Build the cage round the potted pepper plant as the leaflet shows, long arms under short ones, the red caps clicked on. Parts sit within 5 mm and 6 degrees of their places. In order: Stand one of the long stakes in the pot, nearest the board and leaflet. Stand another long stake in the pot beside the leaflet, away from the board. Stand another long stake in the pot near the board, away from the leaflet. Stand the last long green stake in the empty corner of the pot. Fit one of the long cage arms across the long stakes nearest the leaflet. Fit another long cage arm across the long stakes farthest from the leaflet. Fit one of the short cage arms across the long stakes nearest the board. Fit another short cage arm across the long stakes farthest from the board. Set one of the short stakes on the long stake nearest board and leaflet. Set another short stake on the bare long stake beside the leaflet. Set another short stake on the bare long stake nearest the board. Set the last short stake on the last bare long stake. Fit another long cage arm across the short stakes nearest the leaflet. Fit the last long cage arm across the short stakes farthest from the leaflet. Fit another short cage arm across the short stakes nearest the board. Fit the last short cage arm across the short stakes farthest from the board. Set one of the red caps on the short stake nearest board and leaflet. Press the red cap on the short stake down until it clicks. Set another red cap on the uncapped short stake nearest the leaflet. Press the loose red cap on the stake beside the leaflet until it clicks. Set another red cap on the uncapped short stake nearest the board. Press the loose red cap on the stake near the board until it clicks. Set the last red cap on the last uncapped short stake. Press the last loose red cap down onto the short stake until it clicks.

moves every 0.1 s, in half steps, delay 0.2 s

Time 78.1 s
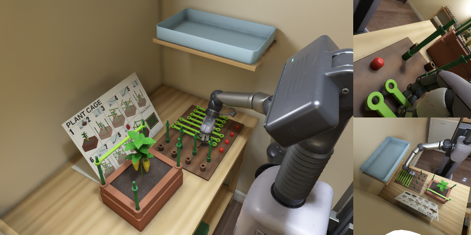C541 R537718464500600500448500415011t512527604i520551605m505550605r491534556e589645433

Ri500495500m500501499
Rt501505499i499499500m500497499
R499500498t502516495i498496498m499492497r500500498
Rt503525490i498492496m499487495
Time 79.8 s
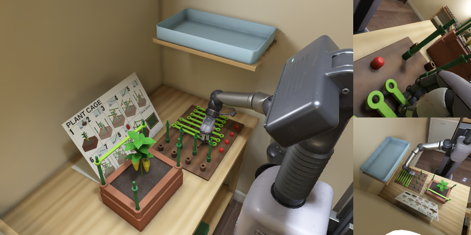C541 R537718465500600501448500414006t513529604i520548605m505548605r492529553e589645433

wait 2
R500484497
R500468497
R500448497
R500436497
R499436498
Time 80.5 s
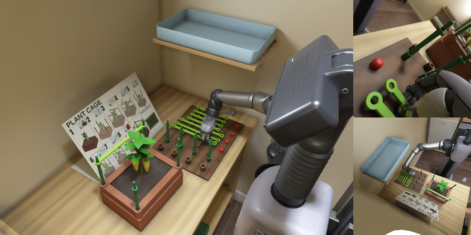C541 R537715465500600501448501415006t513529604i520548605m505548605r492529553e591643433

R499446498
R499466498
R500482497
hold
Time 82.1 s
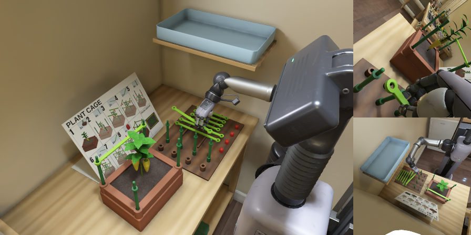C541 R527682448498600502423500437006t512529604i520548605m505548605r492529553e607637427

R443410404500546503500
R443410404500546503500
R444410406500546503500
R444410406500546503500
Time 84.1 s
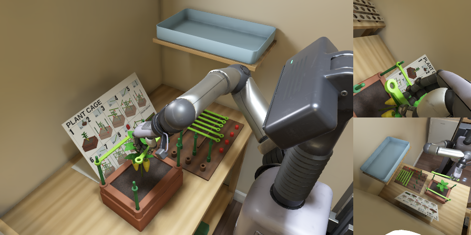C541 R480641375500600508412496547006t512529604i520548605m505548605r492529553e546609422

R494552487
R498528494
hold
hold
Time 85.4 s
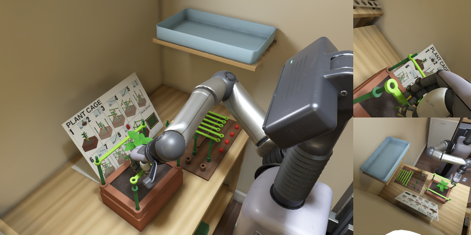C541 R477657371501600509418496558006t512529604i520548605m505548605r492529553e537613418

R500516497
R502524499
R502530499e494522505
R500530497e494520505
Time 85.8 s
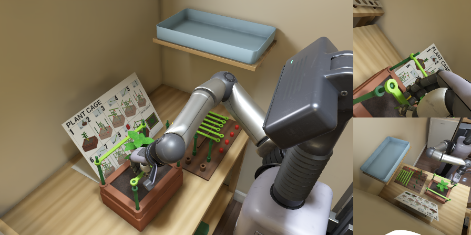C541 R477659371501600509418496558006t512529604i520548605m505548605r492529553e536614418

R500520497
R500510497
hold
hold
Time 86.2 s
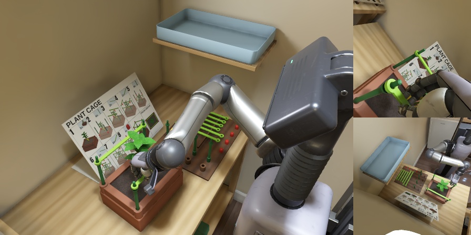C541 R477664371501600509418496558006t512529604i520548605m505548605r492529553e535616419

R500504497t502518493i498492497m499490495
R499508498t500506498i499497499m500497499
Rt500499500i500501500m500501500
Rt500498500i500502500m501502500
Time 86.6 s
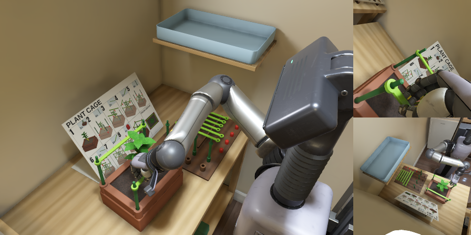C541 R477665371501600509418496558007t512529604i520549605m505548606r492529553e535616418

R502498499t500497500i500503500m500503500
R502488499i500503500m500503500
R502456499
R500420500m500503500r500502501e515466496
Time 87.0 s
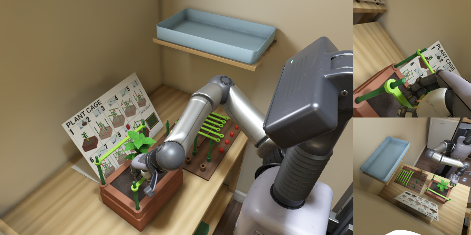C541 R477665371501600509418496558012t512526604i520551605m505551606r492529553e535617418

R503388503i500501500r499503501
R506376511r499503502e538436493
R512380521r499502501
R516396533m500500499r500502501
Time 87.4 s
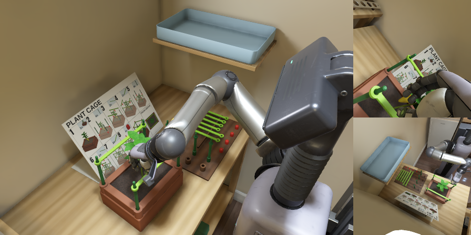C541 R477649372501600509418496558016t512525604i520553605m505554606r492532554e539609418

R521420545
R527442558
R532468572
R538492582e571528546
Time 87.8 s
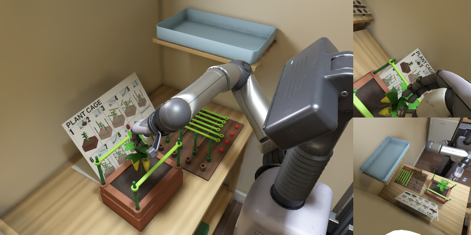C541 R480634379501600509418496558016t512525604i520553605m505554605r492534555e548603419

R543516594501510502500e575540548
R546536602501522502500e576548546
R550552606500534503500e578548539
R553564609500540503500e577554535
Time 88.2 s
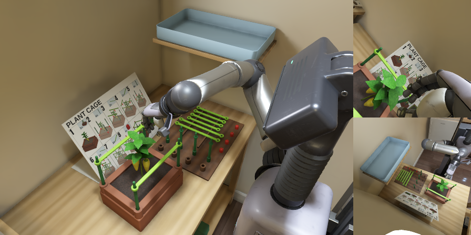C541 R487635394501600509421495561016t512525604i520553605m505554605r492534555e560608427

R554568611501544504500
R552572612503546503500
R552572612503546503500
R554572611503546503500
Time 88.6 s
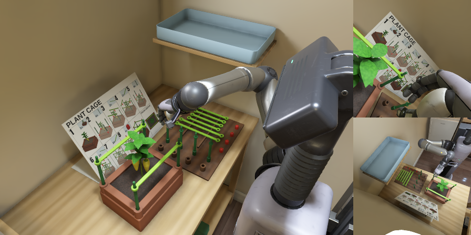C541 R497646413501600509438493578016t512525604i520553605m505554605r492534555e574617432

R554572611503546503500
R554570611503544503500
R552572612503544503500
R552572612503544503500
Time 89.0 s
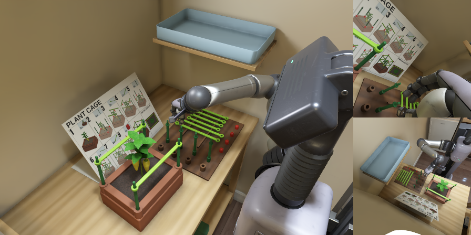C541 R506659432501600509461492592016t512525604i520553605m505554605r492534555e585626433

R554574611503546503500
R553572609503546503500
R553574609504546502500
R550574609504546502500
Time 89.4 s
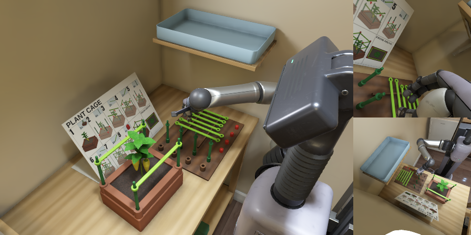C541 R515671451502600510487491599016t512525604i520553605m505554605r492534555e593631432

R550578609504544502500
R550578609504544502500e495520504
R550582606504544502500e484518505
R548584603504546502500e472518510
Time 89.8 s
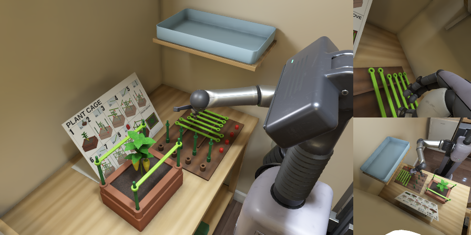C541 R524684470504599510513489599016t512525604i520553605m505554605r492534555e594634432

R544590598504544502500
R539594589506544501500
R532592572506538501500
R522582549506532501500
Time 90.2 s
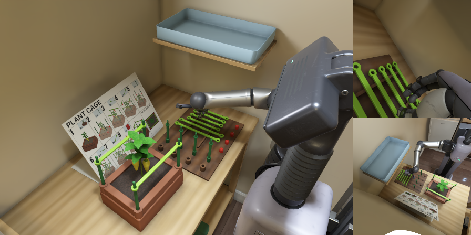C541 R532700487506599511538488592016t512525604i520553605m505554605r492534555e588637434

R511554527504520502500
R505528509
R501506502501504502500
hold
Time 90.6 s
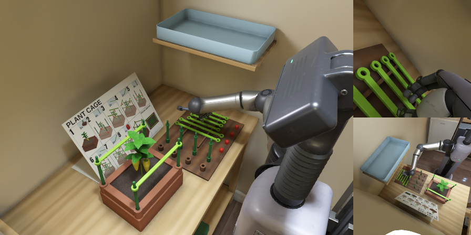C541 R535711494507599512551486585016t512525604i520553605m505554605r492534555e581640435

hold
hold
R499512498499500498500
R499526498499502498500
R500534497
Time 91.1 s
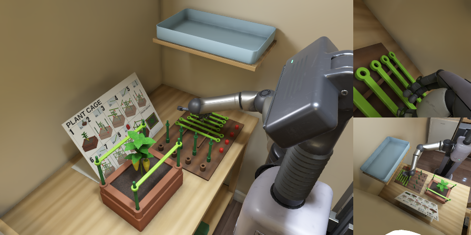C541 R535711494507599512552486584016t512525604i520553605m505554605r492534555e581640435

R499532496
R500522497
R500514497
hold
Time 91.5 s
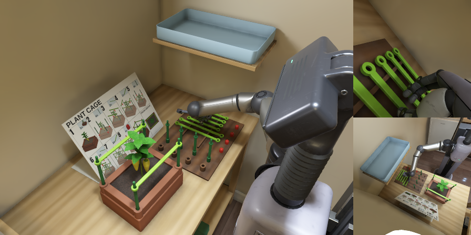C541 R535716494508599512553486584016t512525604i520553605m505554605r492534555e578642435

hold
hold
Rt500503500i500496500m500497500
R500496497m500496500
Rt500504500i500495500m500496500
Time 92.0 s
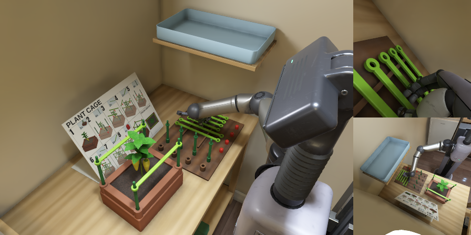C541 R535718494508599512552486584016t512525604i520553605m505554605r492534555e577642435

Rt500503500i500495500m500496500
R502498499t500499500m500496500
Rt501504499i499498499m500499499
Rt502514495i498494497m500495497r500500498
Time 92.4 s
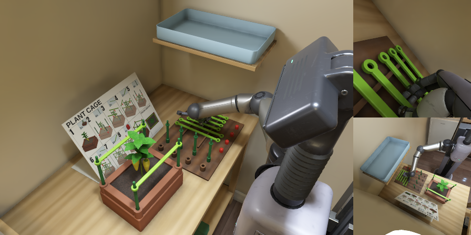C541 R535718494508599512553486584010t512527604i520549606m505550605r492534555e578642435

Rt503524491i498491496m499492496
Rt503525489i498489495m499490495r500500497
Rt503523490i498488495
Rr500496499
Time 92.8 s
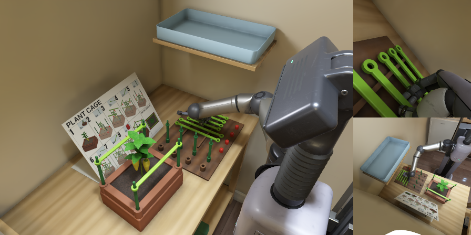C541 R535718494508599512552486584007t512529604i520548605m505549605r492534554e578642435

Rm500489495r500497500
Rr500497500
Rr500498501
Rr500498502
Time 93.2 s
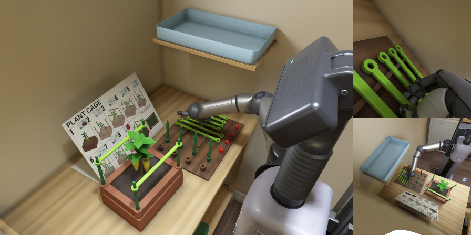C541 R535718494508599512553486584006t512530604i521548605m505549605r492531553e578642435

Rr500498502
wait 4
R500474497501498502500
R499450496501492502500
R494426489501480502500
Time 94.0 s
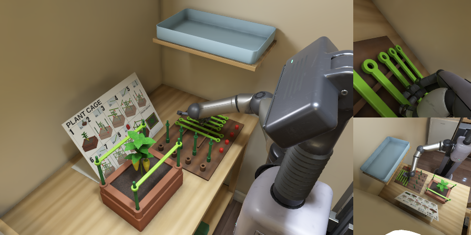C541 R535717494508599512552486584006t512530604i521548605m505549605r492528555e578642435

R491418482500466500500
R485416471500456500500
R481418464500450500500
R476420458500450500500
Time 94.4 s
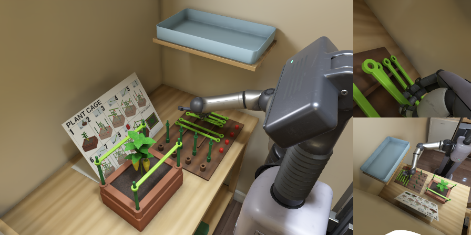C541 R534705492505599513538486591006t512530604i521548605m505549605r492528555e587638434

R473422455500450500500
R471426451499450498500
R471428449499450498500
R470430447499450498500
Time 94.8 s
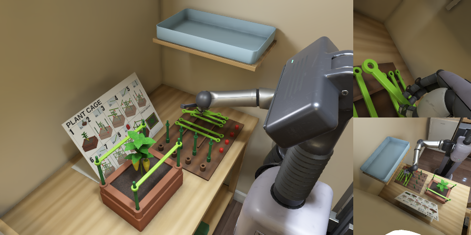C541 R530693486502599514514486598006t512530604i521548605m505549605r492528555e595637432

R469432446498450501500
R466434442498450501500
R465436441498450501500
R464438439500450500500
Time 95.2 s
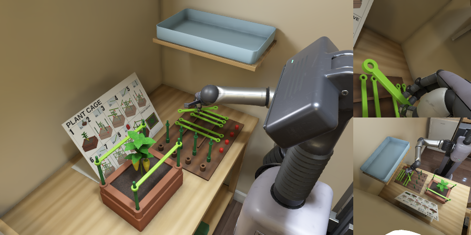C541 R524680476497599513481487597006t512530604i521548605m505549605r492528555e604637429

R464440439500450500500
R464440439500450500500
R462442438499450498500
R462442438500450500500
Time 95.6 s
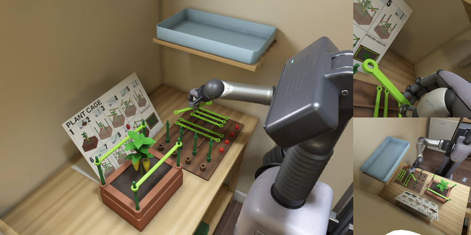C541 R519671467494599512457487589006t512530604i521548605m505549605r492528555e606637428

R463446435500450500500
R463446435500450500500
R461446433499450498500
R461444436499450498500
